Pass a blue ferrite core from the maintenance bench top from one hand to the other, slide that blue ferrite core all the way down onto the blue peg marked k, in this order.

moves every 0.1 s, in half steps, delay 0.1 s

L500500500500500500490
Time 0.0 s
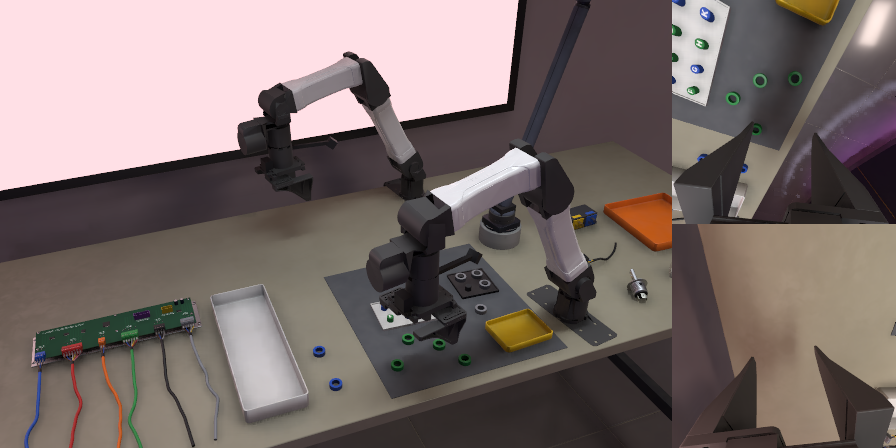C532 R474703611503600501548499412075 L545705481501600501548501412075

L483500495498502504500
L455498488496502509486
L421498475492504514500
L393502470490508519490
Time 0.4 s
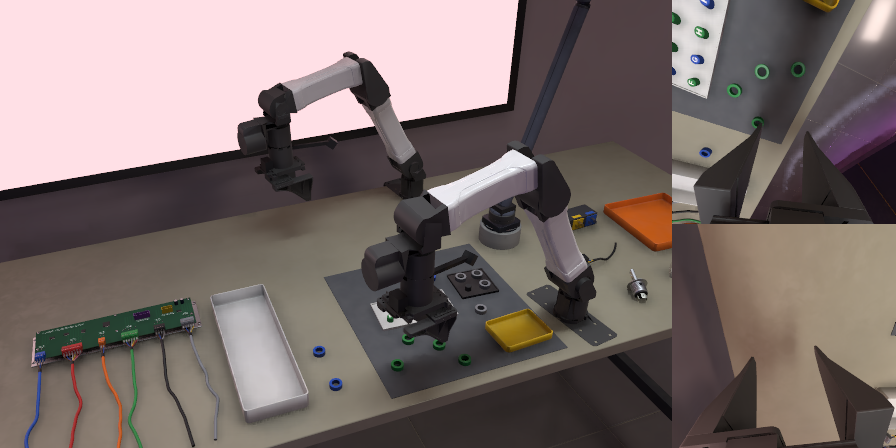C532 R474703611503600501548499412075 L540704479497600500547501412054

L382508472489508521500
L381514478488508523500
L381524482488508523500
L385536484488510523500
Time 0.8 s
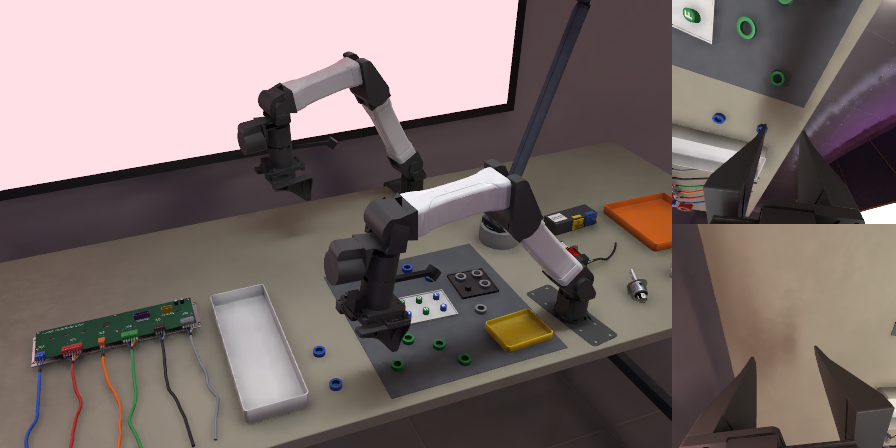C532 R474703611503600501548499412075 L517706474482598492542501409044

L403544487490508519500
L432546491494504515500
L462540497496502509500
L481530499
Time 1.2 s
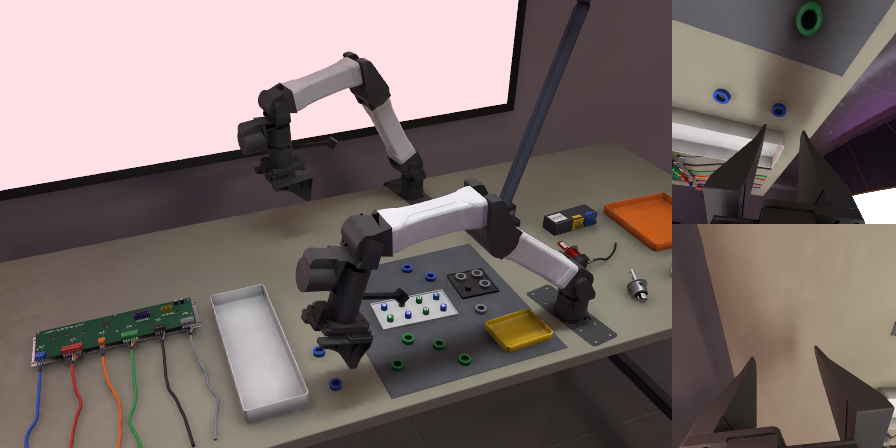C532 R474703611503600501548499412075 L500713472469594488538500408044

L495522502
hold
hold
L499502502
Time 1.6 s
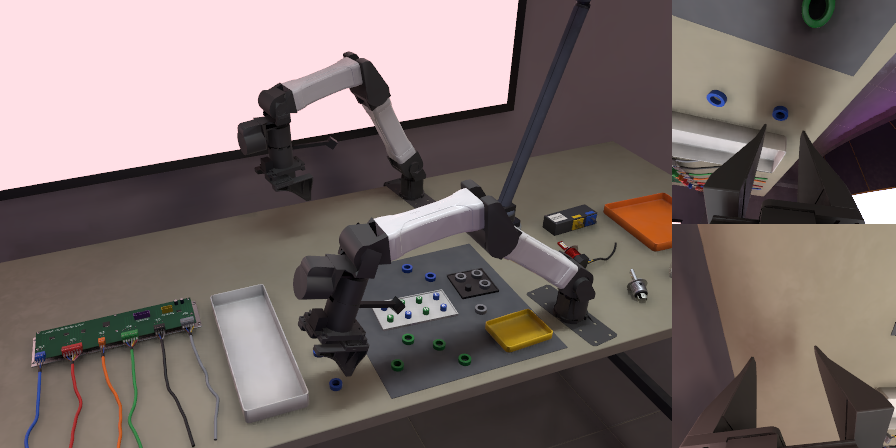C532 R474703611503600501548499412075 L499717471468594487538500407044

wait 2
L492514503
L483528504
L481542503
L483550504500500500500
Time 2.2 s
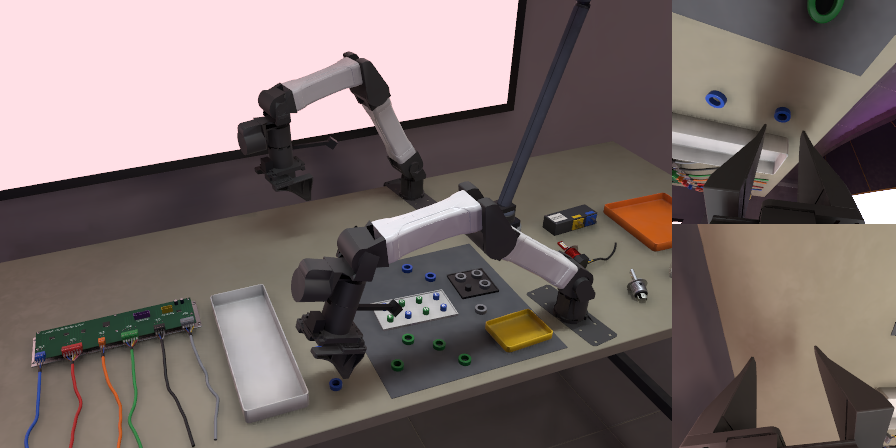C532 R474703611503600501548499412075 L497720472468594487538500407044

L488544502
L496536500
L498526499
L500520500500500500500
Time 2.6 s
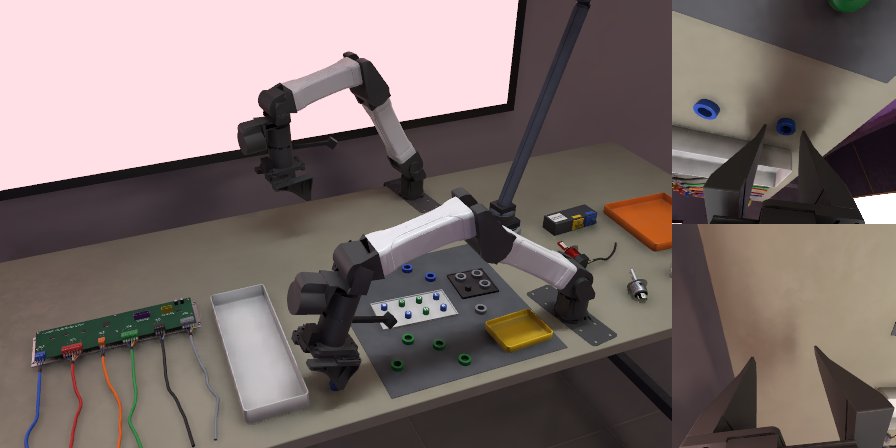C532 R474703611503600501548499412075 L495726472467594487537501407044

hold
L502510505
L500506504499500497476
L501506503
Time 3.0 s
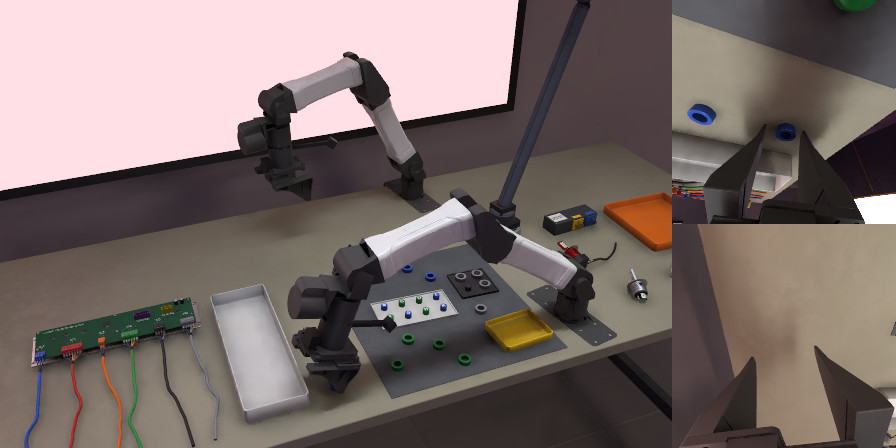C532 R474703611503600501548499412075 L495728472467593487537501407044

hold
L502504501500500500493
hold
hold
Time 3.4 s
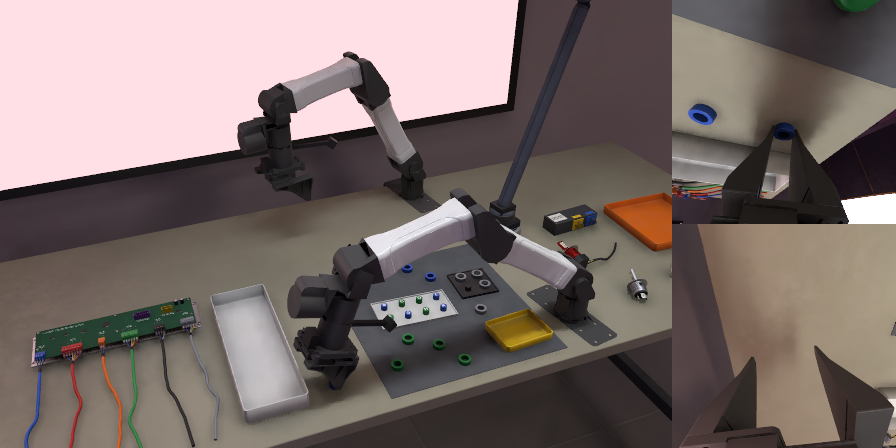C532 R474703611503600501548499412075 L495728472466593487538501407024

hold
L502506501501500498500
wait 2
R503500484494504500495 L502492505502502505500
R506502466486508498490 L503478508505506513500
R510502446476512496500 L505460515508510523500
R513502427467516495494 L504442517508512532500
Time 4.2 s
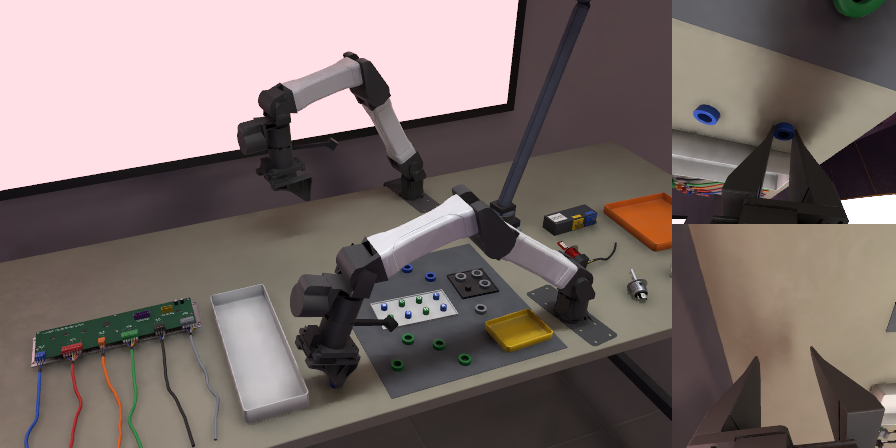C532 R475703608503600496545495411065 L496727473463592489536503407024

R518498416464516493500 L505430519509514536500
R521494415463516491495 L505430524508514538500
R523488414462514488500 L508434532510514539500
R527486416462514488495 L512438538510514537500
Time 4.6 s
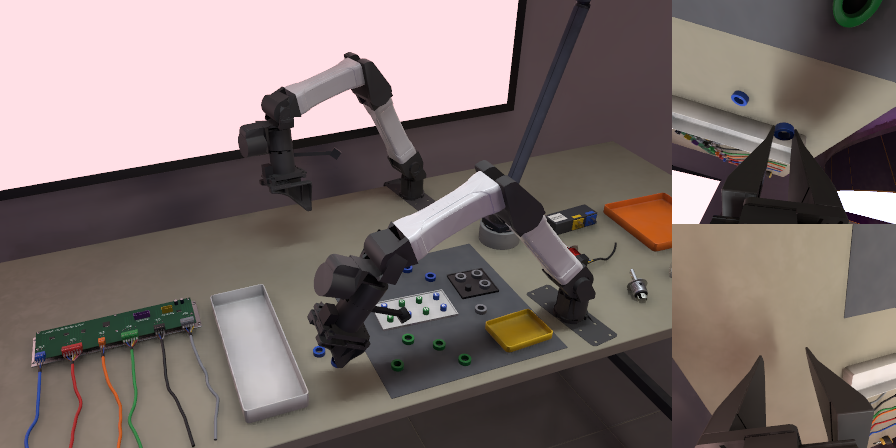C532 R478704593507596474535473410054 L497716477444583499526516405024

R530482419462512486500 L515440541511516535500
R533480423463510484495 L516440544509516534500
R534476425464508483500 L519440547509514534500
R539472429465506481500 L522440551510514537500
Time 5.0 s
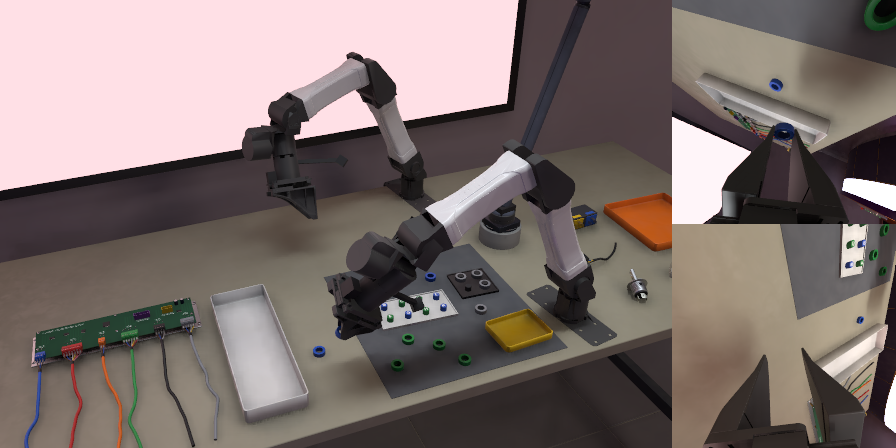C532 R483701577513585450523448418044 L499705485426567511511528404024

R542466431463502480500 L528442553510514537500
R547462435464500478500 L532444557510514537500
R551458441464500478500 L532446563510514537500
R553458446466498477500 L533448566511514535500
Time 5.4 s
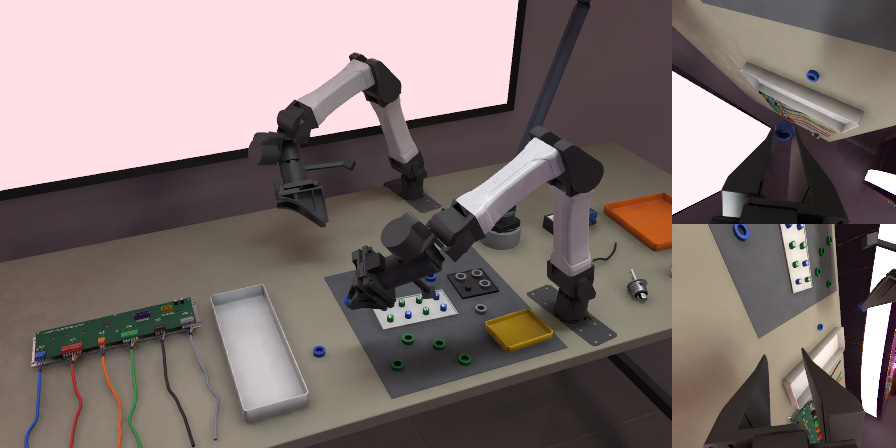C532 R491696563523568430513427433044 L504694496414546523494535406024

R554454454467496475500 L533450571511514535500
R555452458467494475500 L536452578510514537500
R560448467467492475500 L540456580510514537500
R563446475470490474500 L544458581511516535500
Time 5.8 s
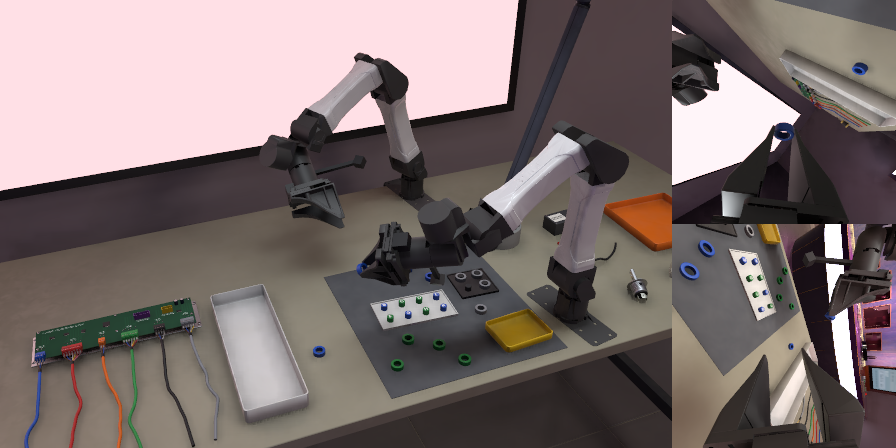C532 R502688554534546418500413451044 L511685509408522533477538410024

R564444482470490474500 L547460585511516535500
R561446489473490476500 L546462591510516537500
R558452496474488478500 L550462597510516537500
R553458498478488480500 L552464598509514534500
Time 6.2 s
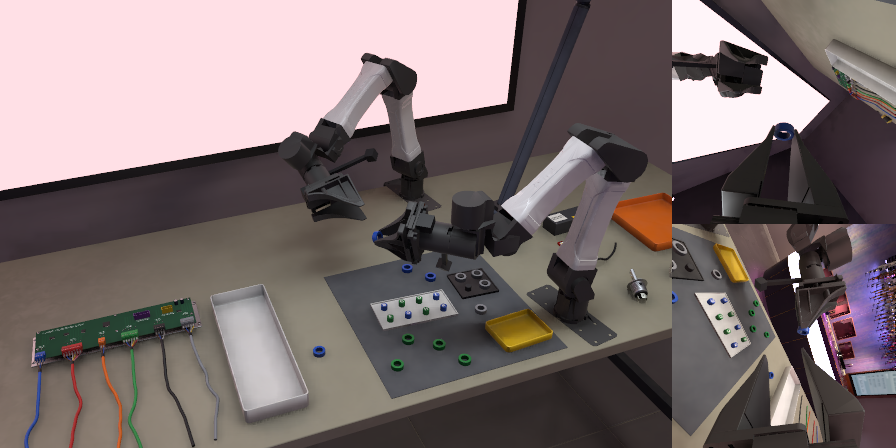C532 R513678549545522413486406469044 L519678525410497543459537416024

R544470503485490485500 L546470582507510529500
R535478504489492489500 L535478561506508522500
R524486506493494495500 L521486537505506515500
R517492505494494498500 L514490523
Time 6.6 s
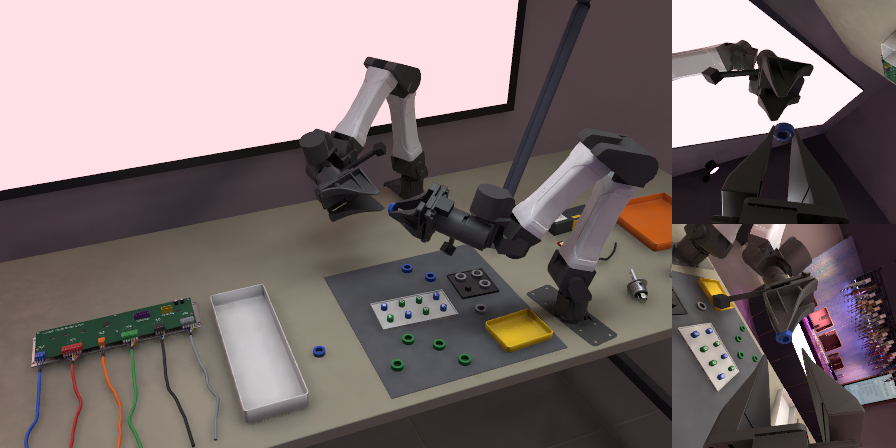C532 R521672549552507415477405478044 L528672542416478550446532422024

R509496504
L505498504501500503500
L502500501
hold
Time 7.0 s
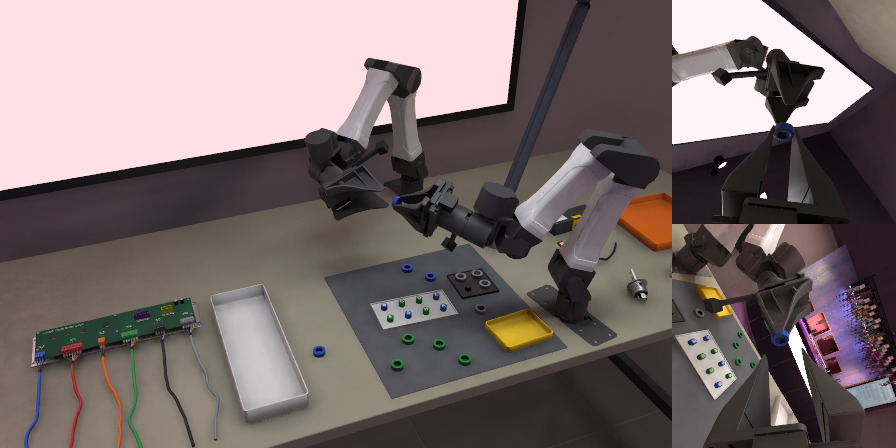C532 R523671549553504415476405480044 L529671545418475551443531423024

hold
R517502492499498497500
R527504481
R531506478499498497500
R523506482499498497500
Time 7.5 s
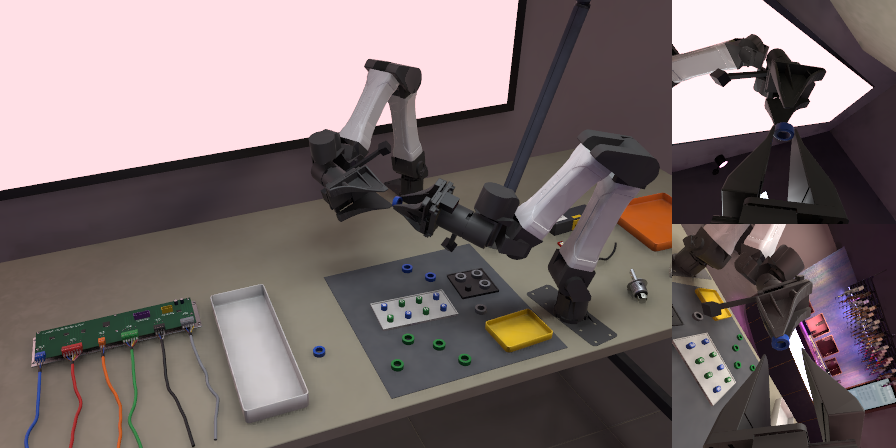C532 R526671548554503416476405481044 L529671544418474551443530423024

R514506488
R508506492
R504504495
R503504497
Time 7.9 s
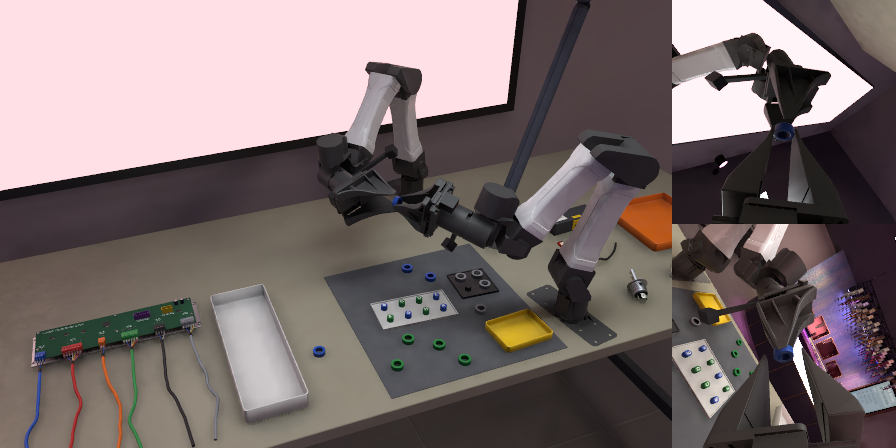C532 R529671545555502416475405481044 L529671544418474551443530423024

hold
hold
hold
R500504496501500498494
R500502494501500498487
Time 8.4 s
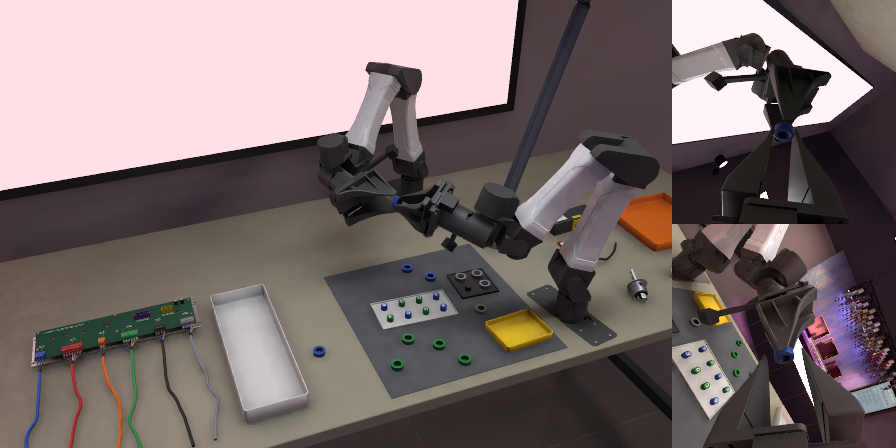C532 R529671545555502417475405481040 L529671544418474551443530423024

hold
hold
R500500496500502500489
hold
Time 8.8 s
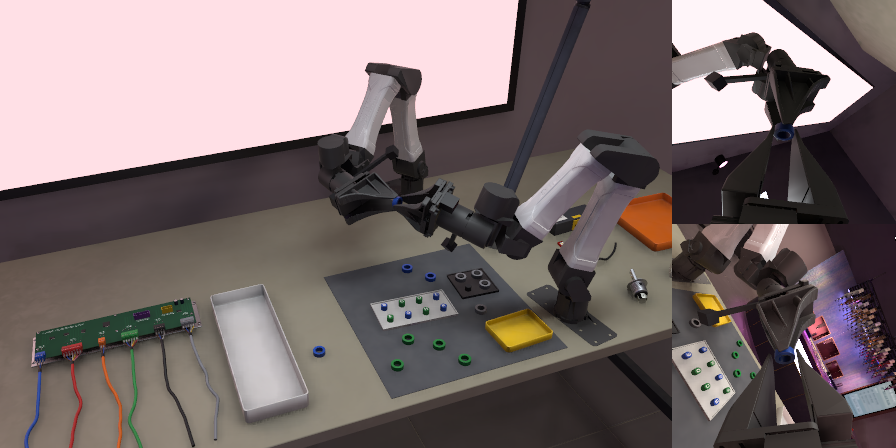C532 R529671545555502417475405481025 L529671545418475551443530423024

R500500496500500500492
hold
R500500496
R500500496500502500504
R500500496
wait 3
L499498502502500501520
hold
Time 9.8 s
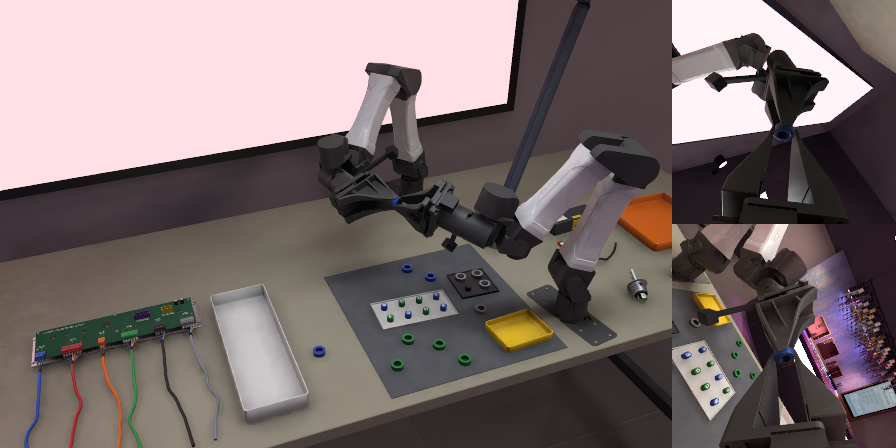C532 R529671545555502417475405481024 L529671545418475551443530423024

hold
hold
L503502499497500497500
L507504494493500491500
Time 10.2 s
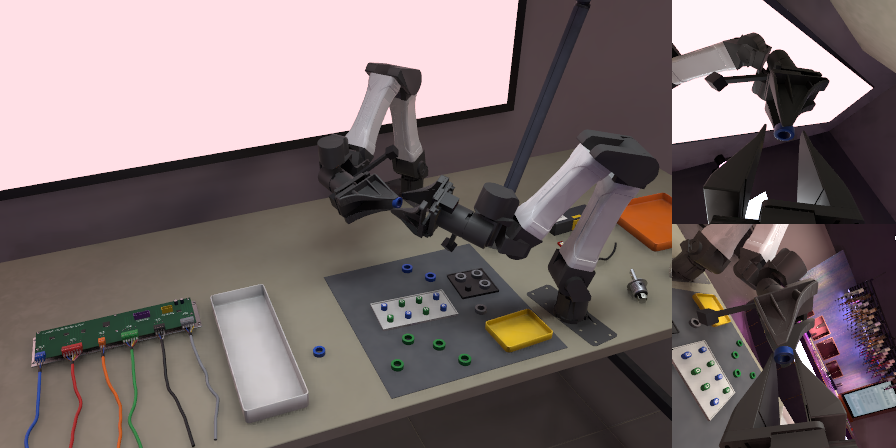C532 R529671545555502417475405481024 L529671544418475551443531423044

R503504493501500503500 L512504492487502484500
R512510488502496510500 L515504485483502480500
R521520481502492520500 L519506480480502474500
R529530473505488530500 L522508479478502471500
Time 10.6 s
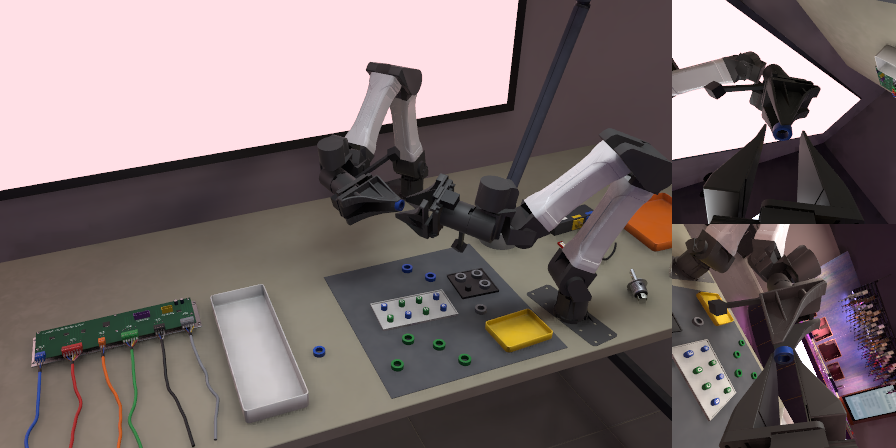C532 R531672544557505418479404480024 L532673542416490553447531421044

R534536471505486535500 L525510476476502470500
R537536470506484537500 L530510471476504470500
R536536472506482537500 L532514466476504470500
R535536474506482537500 L531514463476504468500
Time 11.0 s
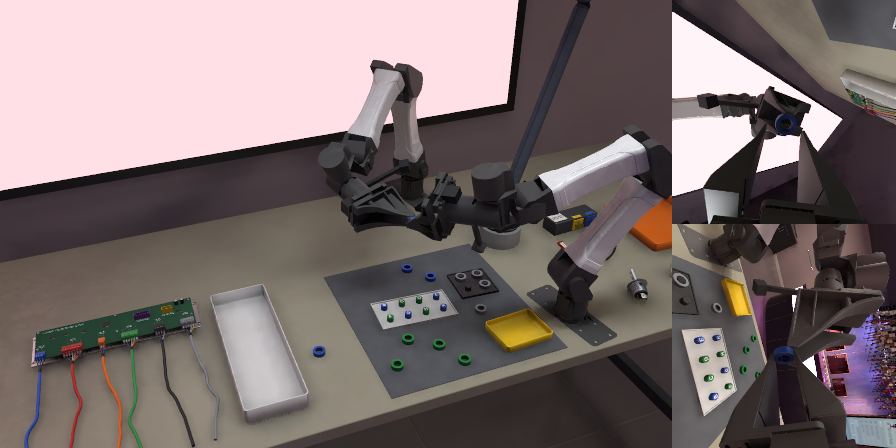C532 R538679538562522424505403476024 L537677537418517554452529417044

R532536476506482537500 L530514460476504468500
R532536476506482537500 L531514457475504468500
R530536476506482537500 L534516451475504468500
R528538479507484535500 L533518447476502468500
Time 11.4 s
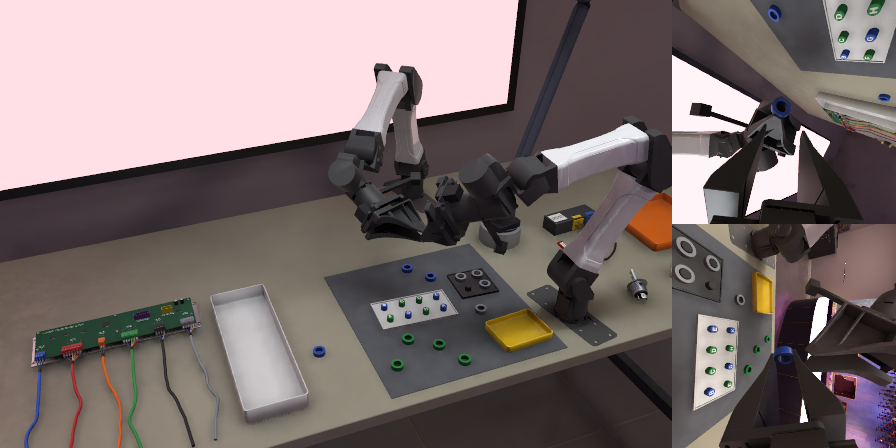C532 R544686534563541434532409474024 L543680529426544550456524414044

R527538481506484537500 L533520442475502466500
R525536482506482537500 L534520441475502466500
R523536482506482537500 L534518436475504468500
R520536483508484538500 L535520432475504468500
